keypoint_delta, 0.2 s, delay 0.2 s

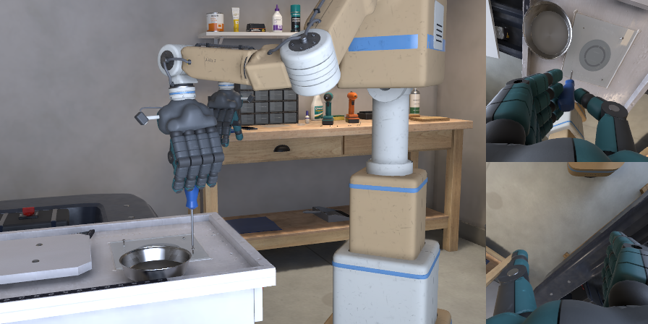R -62 228 2004, 0 100 0, -47 0 -89, 156, tips 0 -96 181, 43 93 184, 14 93 184, -14 93 184, -43 93 184. L -124 229 1204, 7 100 -5, -54 8 84, 19, tips 0 27 179, 43 -19 184, 14 -18 184, -14 -19 184, -43 -18 184. Camera 415, 0 16 99, 100 2 0

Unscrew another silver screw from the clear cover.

R500500500 L502500504512498486459501505t500479493i500510496m500510497r500510497l500510497
